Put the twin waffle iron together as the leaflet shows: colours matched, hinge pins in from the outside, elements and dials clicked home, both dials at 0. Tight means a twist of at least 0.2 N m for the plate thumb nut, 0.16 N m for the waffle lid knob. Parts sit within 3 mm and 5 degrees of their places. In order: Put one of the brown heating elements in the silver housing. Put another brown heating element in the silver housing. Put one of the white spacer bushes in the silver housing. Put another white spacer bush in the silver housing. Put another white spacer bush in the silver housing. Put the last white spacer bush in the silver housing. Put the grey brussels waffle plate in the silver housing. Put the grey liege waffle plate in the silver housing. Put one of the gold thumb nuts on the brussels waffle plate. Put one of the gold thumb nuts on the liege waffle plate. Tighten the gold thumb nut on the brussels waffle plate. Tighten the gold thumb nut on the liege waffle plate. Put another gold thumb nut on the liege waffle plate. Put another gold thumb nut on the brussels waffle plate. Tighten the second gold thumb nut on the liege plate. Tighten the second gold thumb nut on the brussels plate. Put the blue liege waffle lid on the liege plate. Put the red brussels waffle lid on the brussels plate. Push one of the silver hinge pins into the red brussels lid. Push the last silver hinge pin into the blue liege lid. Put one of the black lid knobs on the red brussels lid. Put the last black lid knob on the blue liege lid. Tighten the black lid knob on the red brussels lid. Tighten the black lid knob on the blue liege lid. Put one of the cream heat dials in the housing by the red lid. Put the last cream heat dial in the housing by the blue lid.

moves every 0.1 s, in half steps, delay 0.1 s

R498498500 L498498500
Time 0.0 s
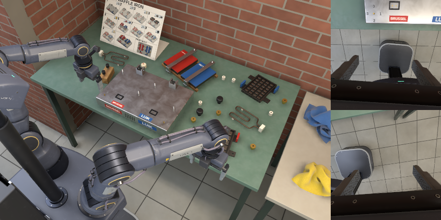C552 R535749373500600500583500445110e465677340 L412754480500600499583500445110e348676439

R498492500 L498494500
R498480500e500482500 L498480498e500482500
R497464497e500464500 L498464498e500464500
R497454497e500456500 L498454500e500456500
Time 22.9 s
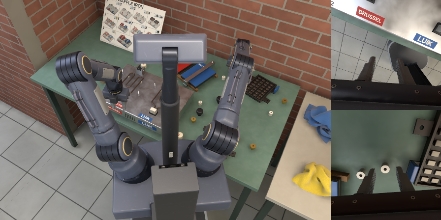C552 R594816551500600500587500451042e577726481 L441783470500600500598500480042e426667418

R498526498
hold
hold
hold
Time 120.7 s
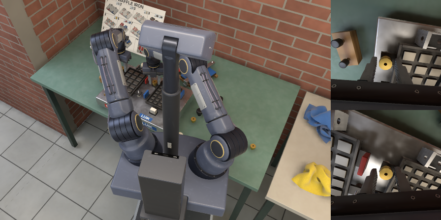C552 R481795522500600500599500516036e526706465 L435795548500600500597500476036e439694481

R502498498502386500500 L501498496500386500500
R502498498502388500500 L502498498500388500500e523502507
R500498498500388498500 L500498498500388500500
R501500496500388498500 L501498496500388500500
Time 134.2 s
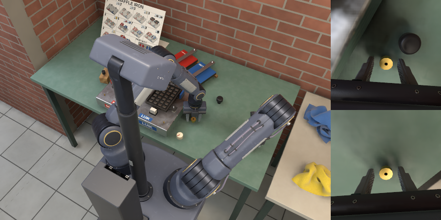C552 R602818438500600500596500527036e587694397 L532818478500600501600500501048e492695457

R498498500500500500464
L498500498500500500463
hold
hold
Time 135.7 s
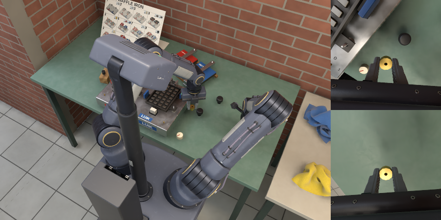C552 R583803446500600500560500580024e580686394 L525789480500600501597500526024e477677448

R405474541500410500500 L420460530500408500500e452468484
R406476539500412500500 L418480531500406500500
R408474540500414500500 L420486530500406500500
R405474541500412500500 L418488530500404500500
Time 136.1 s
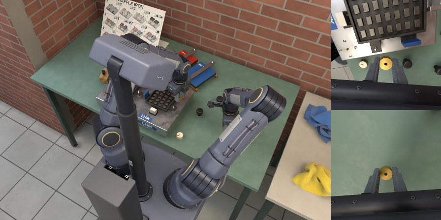C552 R563798455500600500498500600024e577686399 L508783487500600500557500582024e468671445

R405474541500412500500 L416490529500406500500
R408474540502412500500 L418490531500406500500
R410476538502412500500 L420490530502406500500
R408476540500412502500 L418490528502406500500
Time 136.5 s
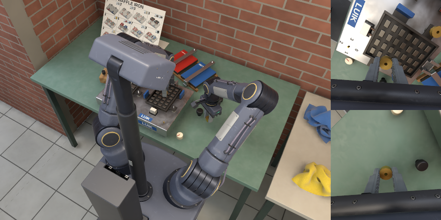C552 R543793464500600500437500577024e573688407 L491781494500600500490500600024e464669443

R408474540500412500500 L418490530502406500500
R408474540502410500500 L416492531500406500500
R410476538500414500500 L420494528500408500500
R410476538500414500500 L420496528500408500500
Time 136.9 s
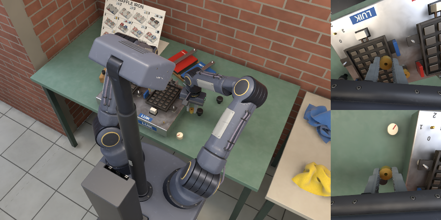C552 R523787473500600500402500521024e567694418 L473780500500600500427500569024e463668443

R414476537500418500500 L425502527500412500500
R428480532502430502500 L436512523502426500500e537520520
R449486520502450502500 L456520513502450500500e553528520
R474492509502470500500 L478514506502474502500
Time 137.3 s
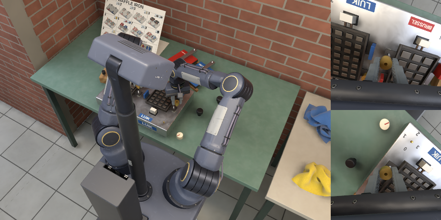C552 R508783480500600500404500470024e559699426 L460782505500600500402500521024e469672446

R491496502
R498498498500500500500 L498498498500500500500
hold
L500498498
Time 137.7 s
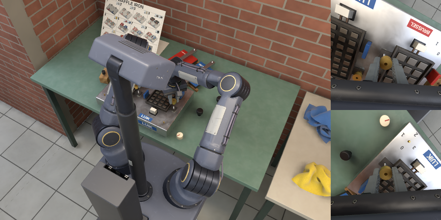C552 R506783480500600500406500466024e558699427 L459783506500600500402500518024e470673447

hold
hold
R503498497 L503498497
R503498495 L503498495
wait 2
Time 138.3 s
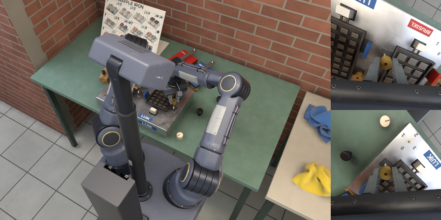C552 R507783480500600500406500467024e559699427 L459783505500600500402500518024e470673447

L500498498
hold
R500506502 L502506502
R498520510 L506520511
R497532512 L505530513
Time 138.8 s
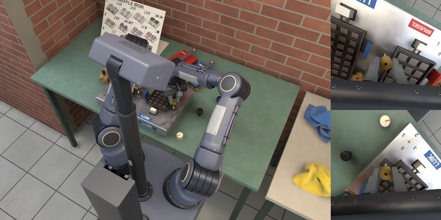C552 R507785481500600500406500467024e558701428 L460785507500600500402500518024e471674449

R498534508 L503530507
R500530502 L502530500
R500528498 L500528498
R501522496 L500522498
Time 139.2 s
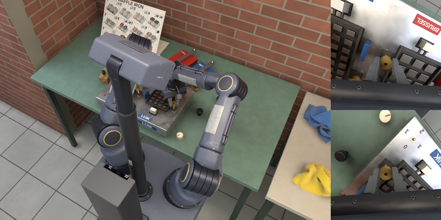C552 R506792482500600500406500467024e557704430 L460792508500600500402500518024e473678454

hold
R500500498
hold
hold
R500500498500548500500 L501498496500548500500
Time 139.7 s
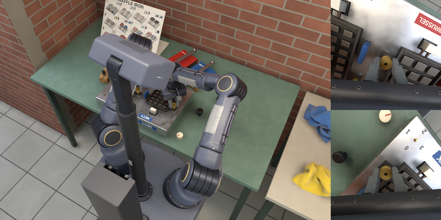C552 R506794482500600500406500467024e557705431 L460794508500600500402500518024e473678455

R500500498500594500500e488488497 L501498496500596500500
R500500498500612500500 L501498496500612500500
R500500498500616500500 L501498496500616500500
R500500498500614500500 L501498496500614502500
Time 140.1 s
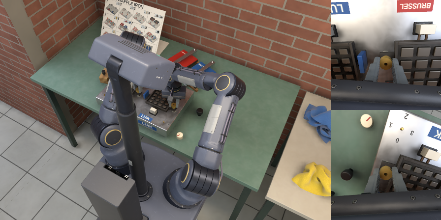C552 R506794482500600500405500532024e553701430 L460794508500600500433500574024e463676456

R500500498500614500500 L501498496500616502500
R500500498500616500500 L500498498500618500500
R500500498500616500500 L500498498500616500500
R500500498500616500500 L500498498500614502500
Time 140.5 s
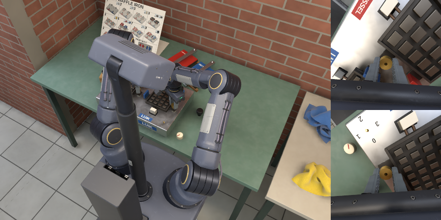C552 R506794482500600500462500593024e547695428 L460794508500600500514500599024e453674458

R500500498500614500500 L502498498500612502500
R500500498500616500500 L503498497500616500500
R500500498500614500500 L503500497500616500500
R500500498500614500500 L503500497500614502500
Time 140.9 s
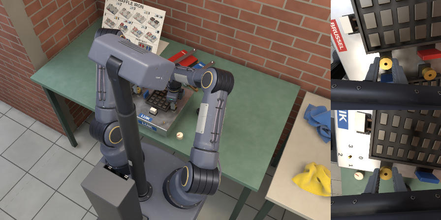C552 R506794482500600500545500589024e540691427 L460794508500600500583500555024e445675460

R500500498500616500500 L503500497500614502500
R500500498500616500500 L503500497500616502500
R500500498500614500500 L503500497500614502500
R500500498500612500500 L503500497500614502500
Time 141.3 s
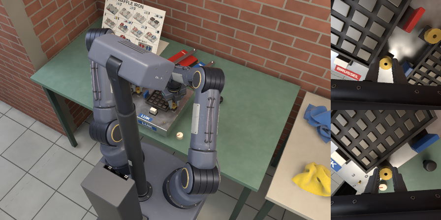C552 R506794482500600500597500525024e532688425 L460794508500600500596500474024e438676461

R500500498500616500500 L503500497500616502500
R500500498500614500500 L503500497500612502500
R500500498500614500500 L503500497500614502500
R500500498500614500500 L503500497500616502500
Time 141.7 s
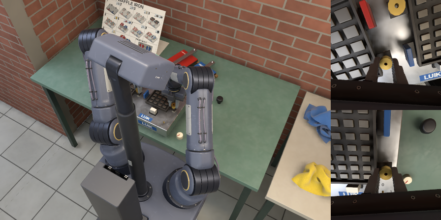C552 R506794482500600500582500443024e523686423 L460794508500600500543500410024e431677463

R500500498500614500500e466500497 L503500497500616500500
R500500498500614500500 L503500497500614500500
R500500498500616500500 L503500497500614500500
R500500498500616500500 L503500497500616500500
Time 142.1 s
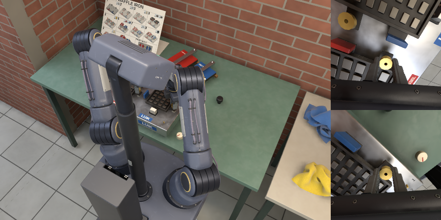C552 R506794482500600500511500401024e514686422 L460794508500600500460500409024e426680464

R500500498500612500500 L503500497502614500500
R500500498500614500500 L503500497502616500500
R500500498500614500500 L503500497500614502500
R500500498500616500500 L503500497500614502500
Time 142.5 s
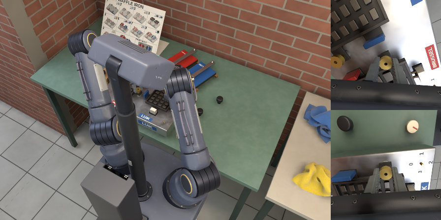C552 R506794482500600500432500427024e505687420 L460794508500600500404500471024e421682466

R500502498500606500512 L503500497500606500512
R500500498500564500500 L503500497500566500500
R500500498500524500500 L503500497500524500500
hold
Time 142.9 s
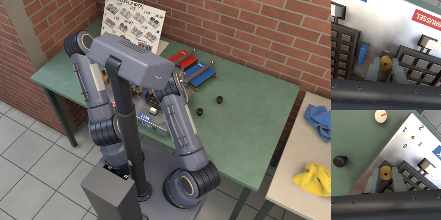C552 R506794482500600499402500480024e499689419 L460794508500600500405500532036e418684467

hold
hold
hold
hold
R501500496502452500500 L500498498500452500500
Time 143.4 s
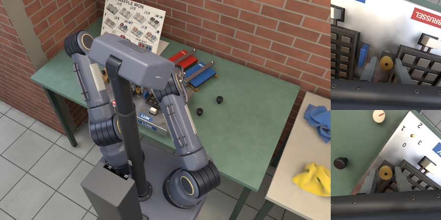C552 R506794482500600499402500480036e499689419 L460794508500600500405500531036e418684467

R501500496502404500500 L500498498500404500500
R502498498500384500500 L503498497500386500500
R502498498500382500500 L502498498502382500500
R500498498500382500500 L500498498502382500500
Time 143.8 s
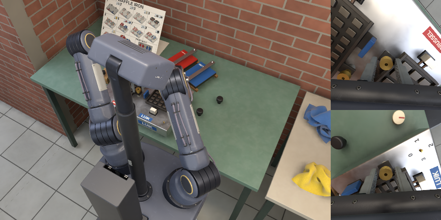C552 R506794482500600500436500424036e508687421 L460794508500600500406500466036e423681465

R500498498500382500500 L501498496500382498500
R500498498500384500500 L501498496500384498500
R500498498500386500500 L500498498500384500500
R501498496500384500500 L500498498500384500500
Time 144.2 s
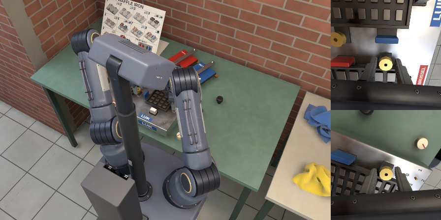C552 R506794482500600500518500402036e517686422 L460794508500600500466500406036e428679464

R500498498500386500500 L500498498500386500500
R500498498500386500500 L500498498500386500500
R500500498500386500500 L500498498500386498500
R501500496500386500500 L500498498500384498500
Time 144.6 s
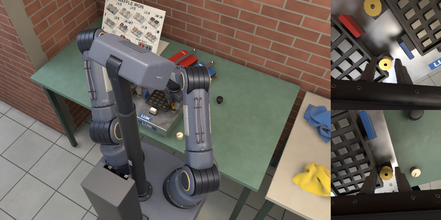C552 R506794482500600500586500449036e526687424 L460794508500600500549500413036e434677463

R501500496500382500500 L501498496500382500500
R501498496500382500500 L500498498500384500500
R500498498500384500500 L500498498500384500500
R500498498500384500500 L500498498500382500500
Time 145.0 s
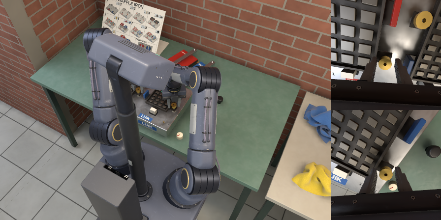C552 R506794482500600500594500534036e535689426 L460794508500600500598500482036e441675461

R501500496500386500500 L501498496500384500500
R501500496500386500500 L501498496502386498500
R500500498500384500500 L499498496502386498500
R500498498500384500500 L498498498500384500500
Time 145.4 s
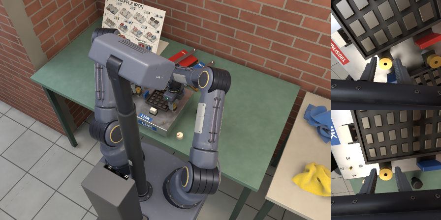C552 R506794482500600500535500594036e543693428 L460794508500600500577500564036e448674459

R500498498500386500500 L500498498500386500500
R501498496500384500500 L502498498500386500500
R501498496502390500464 L501498496500390498464
R500498498502434500500 L500498498502434500500e519504496
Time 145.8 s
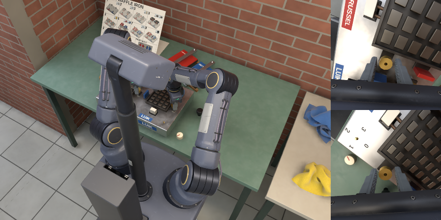C552 R506794482500600500451500587036e550697429 L460794508500600500502500600036e457675458

R500500498500478500500 L498498498502478500500
L498498498
R500498498500500500500 L501498496500500500500
hold
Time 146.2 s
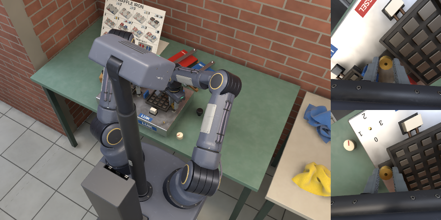C552 R506794482500600500436500576026e550698429 L460794508500600500482499598026e457675457

hold
hold
R500500498500548500500 L500500498500548500500
R500500498500596500500 L500500498500596500500
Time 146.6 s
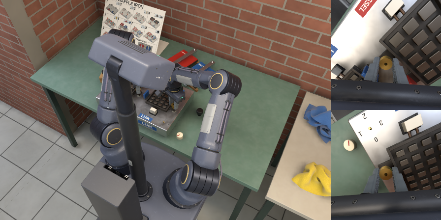C552 R506794482500600500447500585026e549697429 L460794508500600501496499600026e456675458

R500500498500612500500 L500500498498614502500
R500500498500614500500 L502500498500616502500
R500500498500616500500 L502500498500616500500
R500500498500614500500e472486496 L502500498498614500500
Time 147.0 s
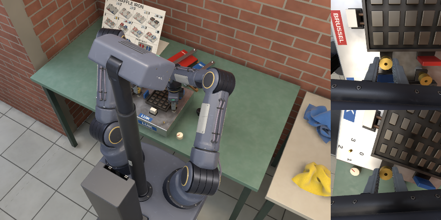C552 R506794482500600500528500596026e542693427 L460794508500600500572500569026e447675460

R500500498500616500500 L502500498500616502500
R500500500500614500500 L503500497500614502500
R500500500500618500500 L503500497500616502500
R500500500502618500500 L503500497500618502500
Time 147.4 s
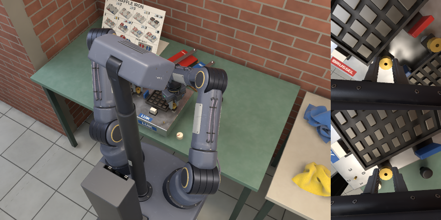C552 R506794482500600500591500541026e535689426 L460794508500600501600500490026e439675461

R500500500502616500500 L503500497500616502500
R500500500502614500500 L503500497500614502500
R500500500502616500500 L503500497500616502500
R500500500502614500500 L503500497500616502500
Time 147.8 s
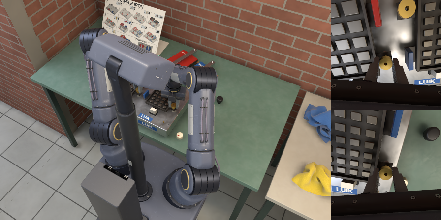C552 R506794482500600500591500458026e527687424 L460794508500600500558500418026e433677463

R500500500502618500500 L503500497500618502500
R500500498502616500500 L503500497500616500500
R500500498502616500500 L503500497500618500500
R500500498502614500500 L503500497500614500500
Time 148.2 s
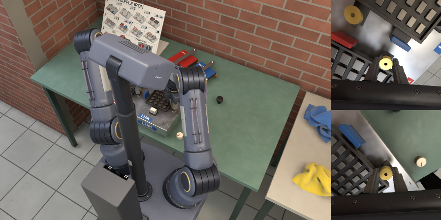C552 R506794482500600500527500404026e517686422 L460794508500600500475500403026e427679464

R500500498502616500500 L503500497500616500500
R500500498502616500500 L503500497500616500500
R500500498502612500500 L503500497500614500500
R500500498500614500500 L503500497500616502500
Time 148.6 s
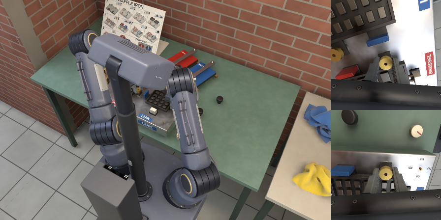C552 R506794482500600500445500417026e508687421 L460794508500600500410500456026e422682465

R500500498500616500500 L503500497500616502500
R500500498500608500510 L503500497500608500510
R500500498500570500500 L503500497500570500500
hold
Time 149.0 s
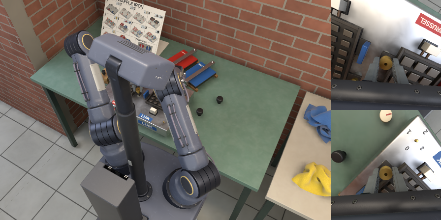C552 R506794482500600500403500474026e500689419 L460794508500600500403500526033e418684467

hold
R501500496500500500500
R501498496
L500498498
hold
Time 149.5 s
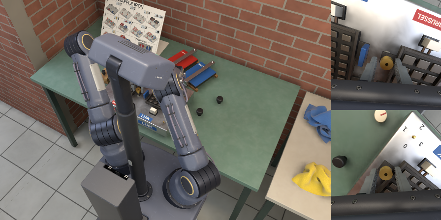C552 R506795482500600500403500476036e499689419 L460794508500600500404500527036e418684467

hold
hold
R500500498500452500500 L501498496500454500500
R500500498500404498500 L501498496500406500500
R502498498500384500500 L502498498502384500500
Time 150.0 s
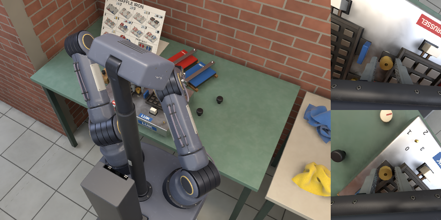C552 R506795482500600500417500444036e503688420 L460794508500600500400500493036e420683466

R501498496500386500500 L500498498502384500500
R501498496500384500500 L500498498500384498500
R500498498500384500500 L500498498500386498500
R500498498500384500500 L500498498500384500500
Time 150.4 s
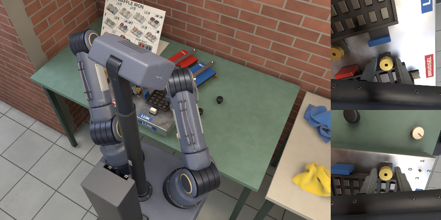C552 R506795482500600500490500401036e512686422 L460794508500600500441500420036e425680465

R502498498502388500500 L501498496500386500500
R500498498500384500500 L500498498500384500500
R501498496500384500500 L500498498500384500500
R500498498500386500500 L500498498500386500500
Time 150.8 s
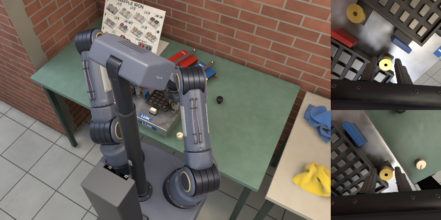C552 R506795482500600500567500426036e522686423 L460794508500600500521500402036e431678464

R500500498500384500500 L501498496500382498500
R500500498500386500500 L501498496500386498500
R501498496500384500500 L500498498500386500500
R501498496500382500500 L500498498500382500500
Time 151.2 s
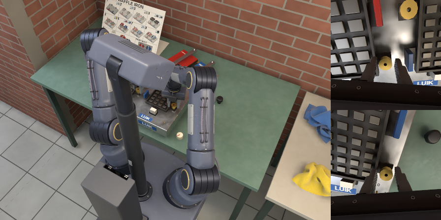C552 R506795482500600500600500504036e531688425 L460794508500600500588500453036e437676462

R501500496500386500500 L500498498502384500500
R500500498500384498500 L501498496500384500500
R500498498500384498500 L501498496500386498500
R500498498500384500500 L498498498500384498500
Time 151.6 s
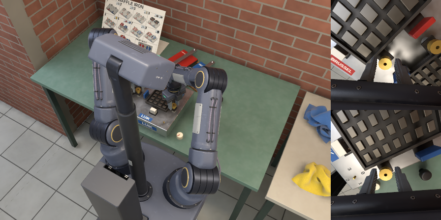C552 R506795482500600500562500578036e539691427 L460794508500600500593500536036e444675461

R501498496500384500500 L500498498500382500500
R501500496500384500500e541526511 L500498498500382500500
R500500498500386500500 L501498496502386500500
R500498498500386500500 L501498496502388500500
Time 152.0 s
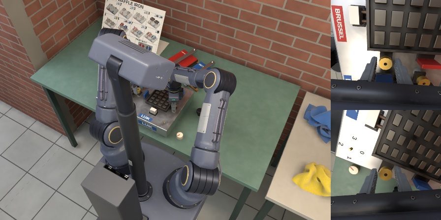C552 R506795482500600500480500598036e547696429 L460794508500600500532500595036e453675459

R501498496500392500464 L500498498500394500464
R500498498500434500500 L500498498500434500500
hold
R498500498502496500500
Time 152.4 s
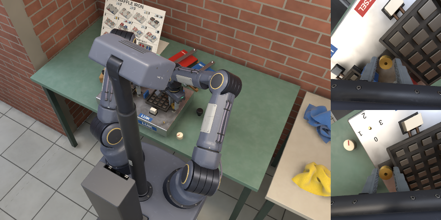C552 R507795482500600500435501576026e551699430 L460794508499600500482500598026e459675458

R498500498502500500500
L498498498500500500500
hold
hold
R498500498500548500500 L498500498500548500500
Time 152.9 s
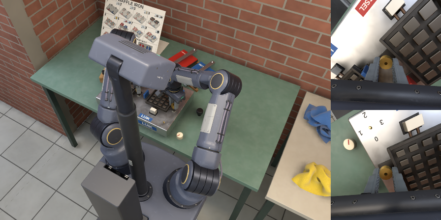C552 R507795482500600500434500575025e551698429 L460794508500600500482500598025e459675458

R498500498500596500500 L498500498500596500500
R498500498500614500500 L498500498500612500500
R498500498500614500500 L500500498500614500500
R500500498500616500500 L500500498500618500500
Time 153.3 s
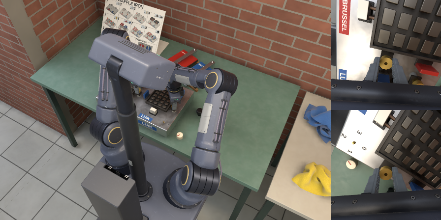C552 R506795482500600500507500600024e545694428 L460794508500600500556500583024e450674459

R500500498502614500500 L500500500500614502500
R500500500502614500500 L500500500500612502500
R500500500502618500500 L500500500500616502500
R500500500502614500500 L502500500500616502500
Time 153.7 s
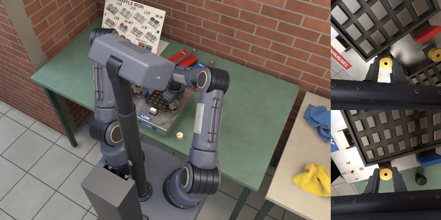C552 R506795482500600500580500560024e537690426 L460794508500600500599500512024e442675461

R500500500502614500500 L502500500500616502500
R500500500502614500500 L502500500500614502500
R500500500502616500500 L504500501500616502500
R500500500502616500500 L504500499500616502500
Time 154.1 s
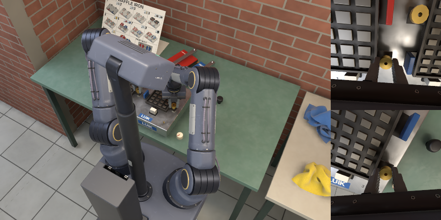C552 R506795482500600500598500479024e529687425 L460794508500600500574500433024e435677463

R500500500502616500500 L504500499500616500500
R500500500502616500500 L504500499500616500500
R500500500502614500500 L506500499500616500500
R500500498502616500500 L507500497500616500500
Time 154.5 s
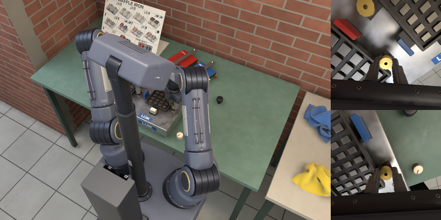C552 R506795482500600500548500412024e519686423 L460794508500600500498500400024e429679464

R502500498500616500500 L507500497500618500500
R500500498500616500500e460504494 L505500497500618500500
R500500498500614498500 L505500495500614500500
R500500498500616498500 L505500495500614500500
